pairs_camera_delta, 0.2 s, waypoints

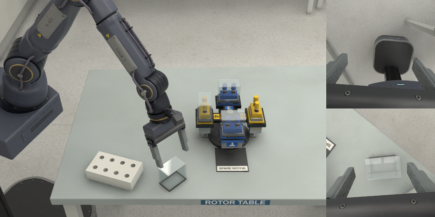R 27 134 1255, 25 88 41, -75 44 -49, 88. L -591 -501 1680, 5 77 63, 89 26 -38, 110. Base. Camera 1015, -5 -77 -64

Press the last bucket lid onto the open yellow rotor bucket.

R: position x=-3 y=+6 z=-2 rotation rx=-0.4 ry=-0.3 rz=-1.1 | L: rotation rx=+0.1 ry=+0.0 rz=-0.1 | base forward=+0 left=+0 turn_left=+0.0
